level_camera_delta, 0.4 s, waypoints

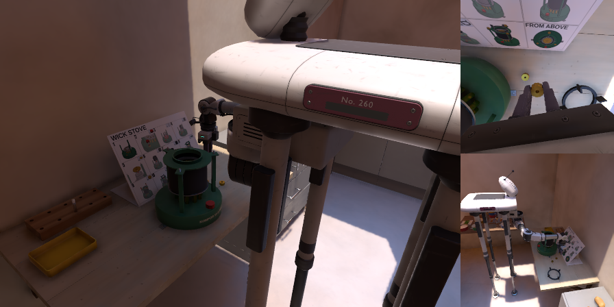R -80 596 1217, 0 100 1, 34 -1 94, 23. Base. Camera 725, 1 44 90, 100 -3 0

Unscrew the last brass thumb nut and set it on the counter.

R517567522501598501477 B500500500
